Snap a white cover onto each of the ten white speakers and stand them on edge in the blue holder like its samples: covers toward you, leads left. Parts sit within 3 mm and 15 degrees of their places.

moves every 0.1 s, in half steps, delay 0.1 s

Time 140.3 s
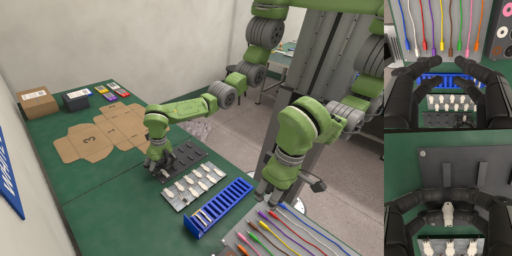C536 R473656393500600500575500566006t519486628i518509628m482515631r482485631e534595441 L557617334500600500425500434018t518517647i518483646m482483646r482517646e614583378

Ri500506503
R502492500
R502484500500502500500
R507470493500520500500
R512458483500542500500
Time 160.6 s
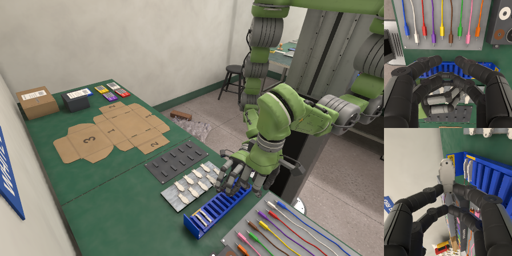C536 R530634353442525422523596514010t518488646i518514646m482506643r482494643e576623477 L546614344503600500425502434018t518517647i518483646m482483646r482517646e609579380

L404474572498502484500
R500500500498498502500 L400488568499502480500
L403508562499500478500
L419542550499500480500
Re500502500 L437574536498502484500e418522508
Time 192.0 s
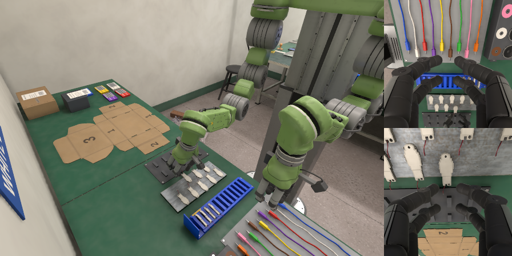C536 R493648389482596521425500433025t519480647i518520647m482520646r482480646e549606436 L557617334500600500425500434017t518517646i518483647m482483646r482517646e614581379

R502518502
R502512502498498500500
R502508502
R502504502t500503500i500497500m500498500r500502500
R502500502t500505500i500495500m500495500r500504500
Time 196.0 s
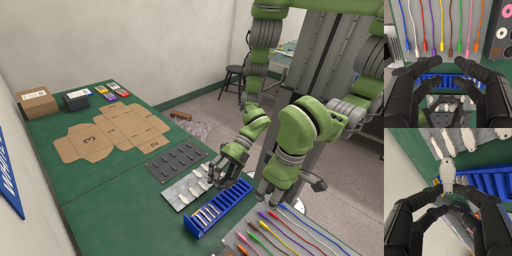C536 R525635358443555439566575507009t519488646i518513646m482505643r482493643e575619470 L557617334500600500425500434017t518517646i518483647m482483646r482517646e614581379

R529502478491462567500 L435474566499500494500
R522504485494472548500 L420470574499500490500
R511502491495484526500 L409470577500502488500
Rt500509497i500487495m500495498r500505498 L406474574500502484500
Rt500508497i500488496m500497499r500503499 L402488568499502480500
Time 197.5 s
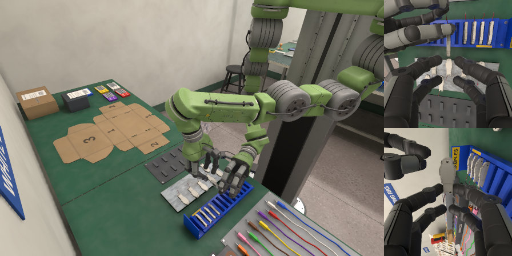C536 R531634352446520419516598514010t519487646i518514646m482508644r482490644e576621480 L515627365529596498427521435017t518517646i518483647m482483646r482517646e572570384

Ri500493498r500501500
hold
R504498499 L504498499
hold
hold
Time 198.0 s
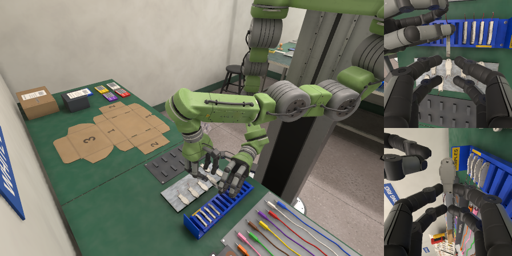C536 R531634352446520419516598514010t519487646i518514646m482507644r482491644e576621479 L515627365528596498427520435017t518517646i518483647m482483646r482517646e572570384

R502500500
hold
L504506501
L508522499500498500500
L512530498500496500500
L512526500500496500500
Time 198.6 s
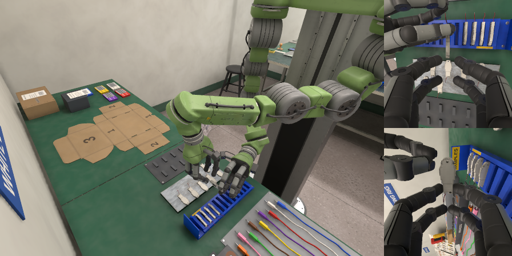C536 R531634352446520419516598514010t519487646i518514646m482507644r482491644e576621479 L516630364529596498427520434017t518517646i518483647m482483646r482517646e573572384

L508516499500496500500
L506510501e500500498
Re500502498 L504504501t500496500i500505500m500504500r500496500e498492498
hold
Lt500496500i500505500m500505500r500495500
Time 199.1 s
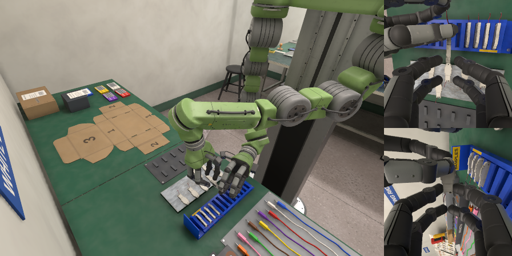C536 R531634352446520419516598514010t519487646i518514646m482507644r482491644e576621479 L517634364529596499429521433014t518515646i518485647m482485646r482515646e574574383

Lt500496500i500505500m500505500r500495500
Lt500496500i500505500m500505500r500495500
Lt500496500i500505500m500505500r500495500
Lt500498500i500503500m500505500r500495500
Lt500501500i500501499m500505500r500495500
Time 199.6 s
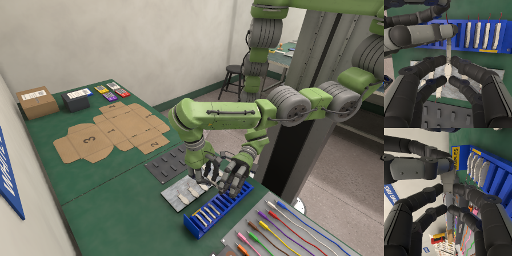C536 R531634352446520419516598514010t519487646i518514646m482507644r482491644e576622479 L517633364529596499429521433003t518510647i518491647m482492647r482508647e574574383

Lt500497498i500507497m500504498r500497498
Lt500492496i500512494m500509495r500491495
Rt500503499i500496499 Lt500488495i500517492m500514492r500486492
Rt500501500i500500501 Lt500488495i500517492m500514492r500485492
Rt500499500i500501500m500501500r500499500 Lr500486493
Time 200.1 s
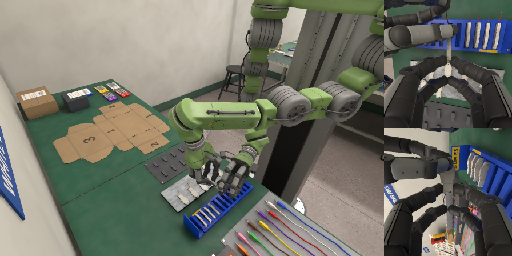C536 R531634352446520419516598514011t519487646i518514647m482507644r482491644e576622479 L517634364529596499429521433001t518509646i518492646m482495645r482506646e574574383

Rt500498500i500501500m500502500r500498500 Lm500513493
Rt500497500i500502499m500503500r500497500
Rt500497499i500503499m500504500r500496500
Rt500497500i500503500m500505501r500496501
Rm500507502r500495501
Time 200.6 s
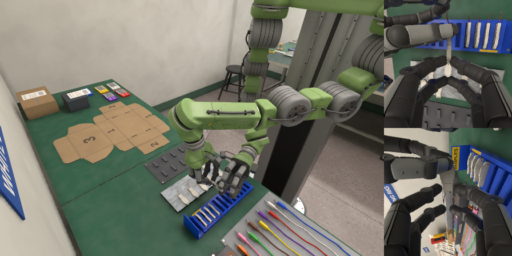C536 R531634352446520419516598514017t519483646i518517646m482510643r482488644e576622479 L517633364529596499429521433001t518509646i518492646m482495645r482506645e574574383

Rt500498500m500506502r500495501
Rt500499500i500501500m500505502r500495501
Rm500504501r500497501
Rr500498501
R505498507m500502501
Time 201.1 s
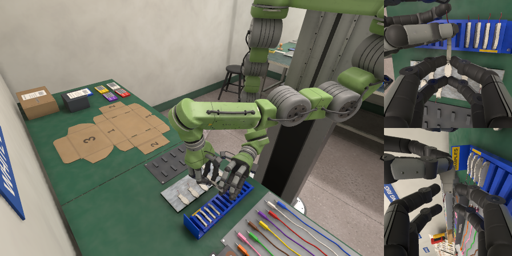C536 R531634352446520419516598514021t519481646i518519647m482518646r482482646e576622479 L517633364529596499429521433001t518509646i518492646m482495645r482506645e574574383

R514498518
R527498538
R545496560
R533494587
R498492609
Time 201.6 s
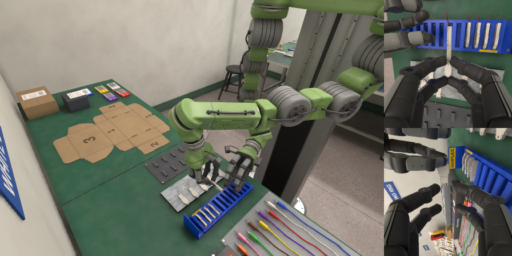C536 R538634362446521419516598514021t519481646i518519647m482519647r482481646e576621488 L517634364529596499429521433001t518509646i518492646m482495645r482506645e574574383

R463490610499514494500 L507500495499500504500
R441488597500534484500 L514504486499500508500
R434486572502556472500 L521510479498500518500
R437486550503572464500 L521516479496502530500
R445488535502576456500 L518524482495502538500
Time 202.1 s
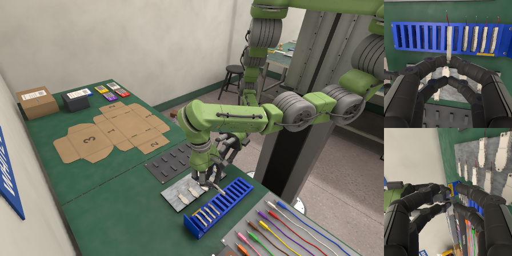C536 R525631387429531436534594508021t519481646i518519647m482519647r482481646e579615504 L519635361519598498427513433001t518509646i518492646m482495645r482506645e579579383

R450490530501572446500 L513530490495502538500
R452492526498568437500 L509532495496502532500
R453492522495564431500 L504528499495502520500
R451492518493562429500 L502520500497500510500
R450494516493560429500 L500510502499500504500
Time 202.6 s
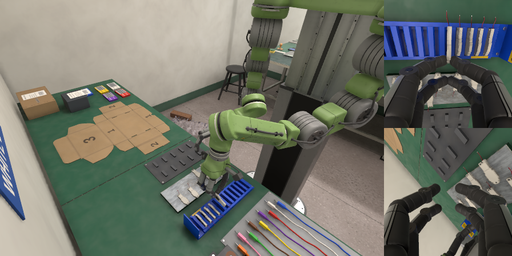C536 R511631395431570481573564474021t519481646i518519647m482519647r482481646e576617478 L521643359493600493426490434001t518509646i518492646m482495645r482506645e596597386

R452496514498552425500
R454498514502536422500 L502498500
R458500513504522426500
R468506510502512440500e424428462 Le498502500
R481508508501506460500
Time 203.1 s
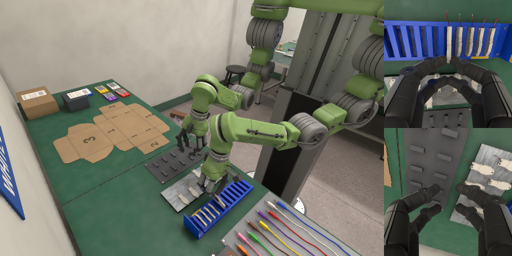C536 R500632399487599499584511446021t519481646i518519647m482519647r482481646e558603453 L520644359492599493426490434001t518509646i518492646m482495645r482506645e597599386

R495506505501502480500
hold
hold
hold
R502500500
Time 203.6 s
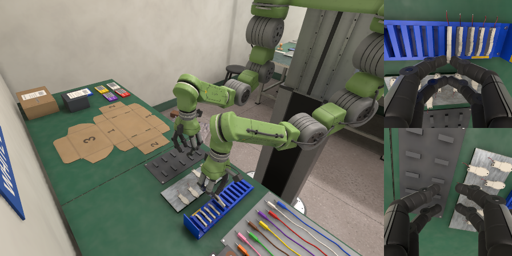C536 R499633400500600500583500445021t519481646i518519647m482519647r482481646e551597450 L520643359492599493426490434001t518509646i518492646m482495645r482506645e597599386

L502500500
L502510500
L502522502
L502524502
L502520502
L502514500
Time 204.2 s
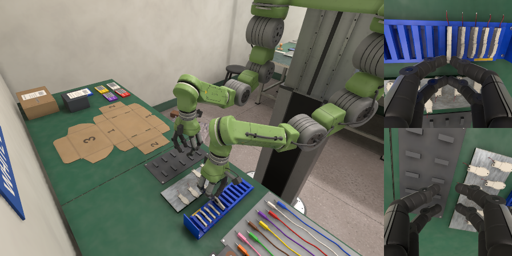C536 R499633399500600500583500445021t519481646i518519647m482519647r482481646e551597450 L520647359492599493426490434001t518509646i518492646m482495645r482506645e598600386

L502510500
L504506499
L506502497
hold
Lt500491496i500513495m500511495r500489495
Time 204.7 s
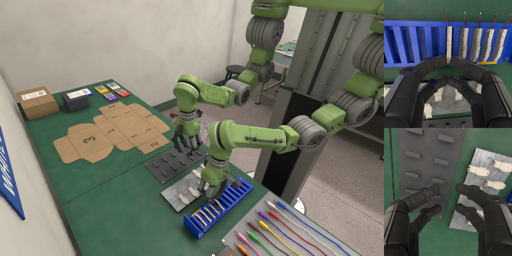C536 R499633400500600500583500445021t519481646i518519647m482519647r482481646e551597450 L521650359492599493426490434001t518509646i518492646m482495645r482506645e598602386

L504500499t500496498i500505498m500504498r500496498
L506500501t500501500i500499500m500499500r500501500
Lt500501500m500499500r500501500
Lt500502500i500498500m500498500r500502500
L504492501t500502500i500497500m500498500r500502500
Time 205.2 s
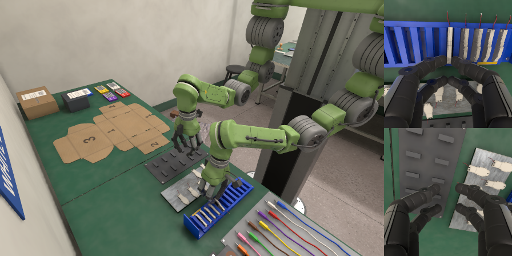C536 R499633400500600500583500445021t519481646i518519647m482519647r482481646e551597450 L521650359492599493426490434003t518511646i518491647m482493646r482507646e599602386

R504498501502504500500t500501500i500499500m500499500r500501500 L506478499i500498500
R509500493503524504500t500503499i500494498m500494498r500504499e504494497 L517446490t500505500i500493500m500493500r500507500e498496498
R516502484503548506500t500501500i500499500m500499500r500501500 L533416476500500498500m500493500r500507500
R523506477505572509500 L554410461502500496500t501503500m500493501r500507501
R528506473506588513500t500499501 L569420449505500495500
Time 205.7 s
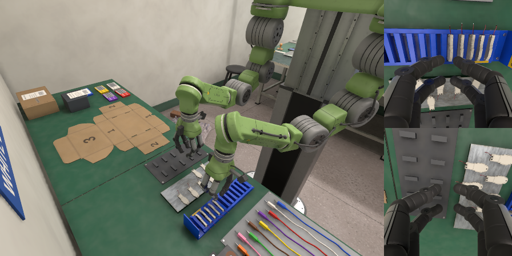C536 R500634398498600502573503431016t519483646i518516646m482516646r482483646e552596450 L525640357492599493426490434014t518516646i518485647m482488646r482513646e599600385

R530508470506594515500 L580434442505500495500
R528510469504596517500 L585440438505500493500
R528512469501596520500 L587448437505500493500m500499500
R528512471499594522500 L587452437505500493500
R528514471497594524500 L573464447505500493500
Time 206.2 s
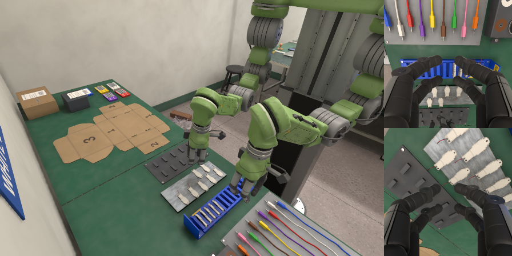C536 R507636390489599512496512401019t519482647i518517647m482518647r482483646e555600443 L545623342496600497425495434017t519517646i518483647m482484647r482517647e609589380

R528516471495592524500 L556474461
R523520477495576522500 L533486480e514466498
R516522484496554516500 L513494494
R509514493497530510500
hold
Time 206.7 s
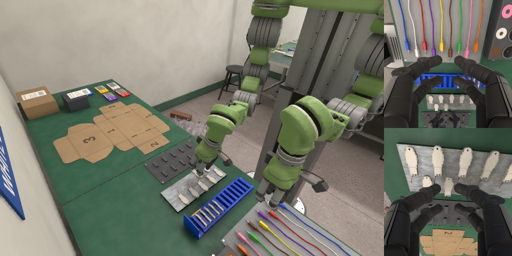C536 R513642384481596521428501430019t519482647i518518647m482518647r482483646e558604437 L557617333499600500425499433017t519517646i518483647m482483647r482517647e615580379

hold
hold
hold
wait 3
L499498504
R501498504
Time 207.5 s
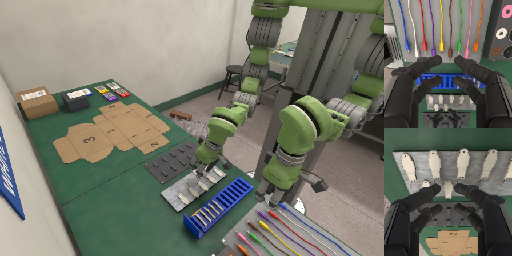C536 R513642384481596520427500432019t519482647i518518647m482518647r482483646e558604437 L557617334499600500425499433017t519517646i518483647m482483647r482517647e614580379

hold
hold
R500516502t500505500i500495500m500495500r500504501
R500530500498500498500e500512500
R500532500t500506500i500495500m500494500r500505500e500510502
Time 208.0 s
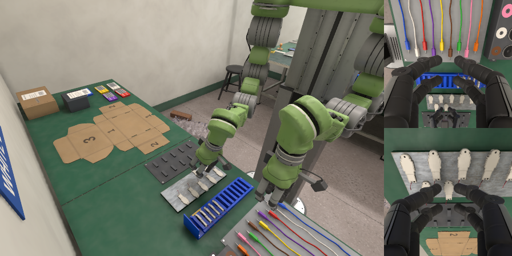C536 R513644384481596521427500432015t519485647i518516647m482516647r482484647e558605438 L557617334499600500425499433017t519517646i518483647m482483647r482517647e614580379

R500524502t500505500i500495500m500494500r500506500e501506504
R502518502t500505500i500495500m500494500r500506500e502506502
R502510502t500505500i500495500m500494500r500506500e500502500
R502506502t500505500i500495500m500494500r500506500
R500502502t500501499i500498499m500498499r500502499
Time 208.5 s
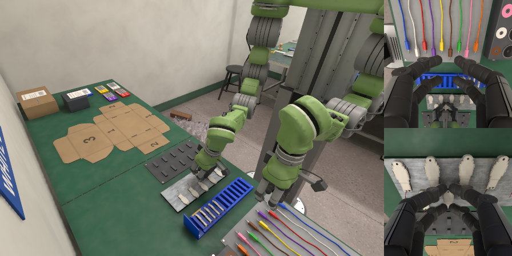C536 R513650384482596520427500432000t519493647i518509647m482508647r482492647e558606439 L557617334499600500425499433017t519517646i518483647m482483647r482517647e614580379

R493500509t500505498i500493497m500493497r500508497
R486498516t500509496i500487494m500487494r500514494
R486498518t500513494i500483492m500482491r500518491
R490498515t500505498i500492497m500491497r500508497
R497494510t500503499i500495499m500494498r500505498
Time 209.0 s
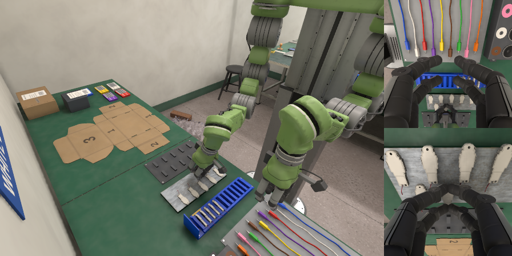C536 R511650386482596520427500432000t519495646i518506646m482506646r482495646e558607440 L557617334499600500425499433017t519517646i518483647m482483647r482517647e614580379

R499488504t500502499i500496499m500495498r500504498
R497484506t500498499i500500499m500500498r500500498
R490484513t500490500i500508500m500509500r500491500
R483490522t500486500i500514500m500515500r500486500
R476496527t500487501r500486501
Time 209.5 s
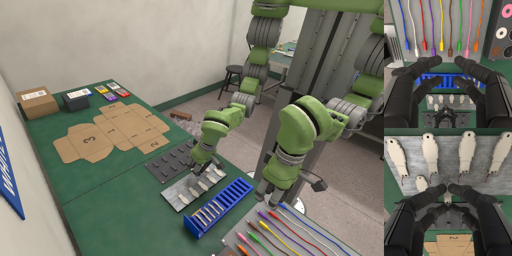C536 R509647388482596520427500432005t519489646i518510646m482510646r482490646e557606441 L557617334499600500425499433017t519517646i518483647m482483647r482517647e614580379

R474502531t500493500r500491500
R474504531
R481504526r500499500
R488502519
Rr500501500
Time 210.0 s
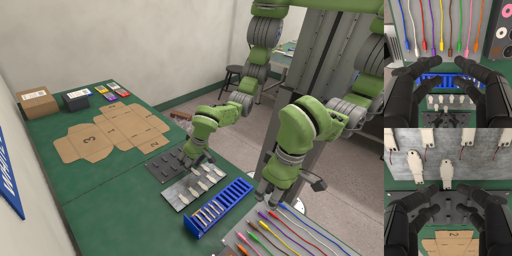C536 R502648395482596519427500432025t519479646i518521647m482521647r482479647e556607445 L557617334499600500425499433017t519517646i518483647m482483647r482517647e614580379

R498500504m500499500
hold
hold
R502508502
R502516502502498502500
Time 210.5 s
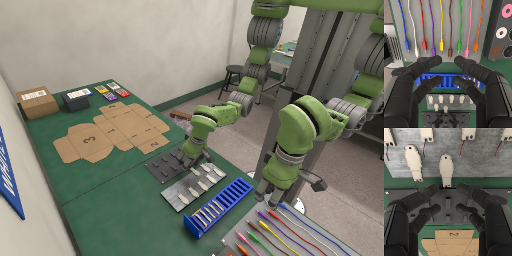C536 R501648396482596520427500432025t519479646i518521647m482520647r482480647e556607445 L557617334499600500425499433017t519517646i518483647m482483647r482517647e614580379

R502516502
R502510500
R502506500
R502504502t500502500i500497500m500497500r500503500
Rt500505500i500495500m500495500r500505500
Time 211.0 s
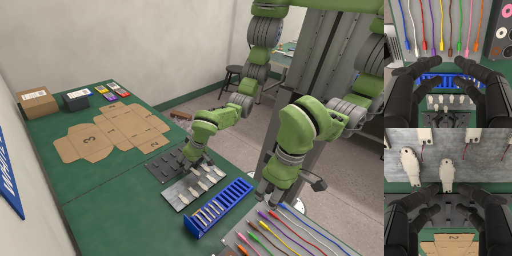C536 R502652396481596520427500431025t519479646i518521647m482520647r482480647e556609445 L557617334499600500425499433017t519517646i518483647m482483647r482517647e614580379

Ri500495500m500495500r500505500
Rt500505500i500495500m500495500r500505500
Rt500504500i500495500m500496500r500505500
Rt500502500i500496499m500497499r500503499
Rt500506497i500490496m500491496r500509496
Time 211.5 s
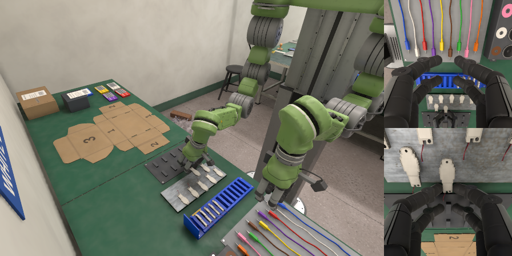C536 R502652396481596520427500431013t519485647i518515647m482513647r482487647e556609446 L557617334499600500425499433017t519517646i518483647m482483647r482517647e614580379

Rt500510496i500485493m500486494r500513494
Rt500511495i500484493m500486494r500514494
Rt500511496
Ri500485494
hold
